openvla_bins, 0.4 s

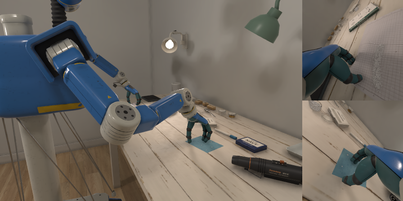R 203 172 937, -4 97 23, 94 -5 35, 57, tips 15 11 124, 21 83 126, 4 83 125. L -130 21 1575, 4 97 25, -94 -5 33, 47, tips 15 -15 124, 21 -76 125, 4 -77 125. Camera 1189, -4 -97 -25

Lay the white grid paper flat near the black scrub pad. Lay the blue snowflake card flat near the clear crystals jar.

128 128 128 128 128 128 153 128 128 128 128 128 128 128 128 128 128 127 128 128 128 128 123 128 128 128 128 128 128 128 128 128
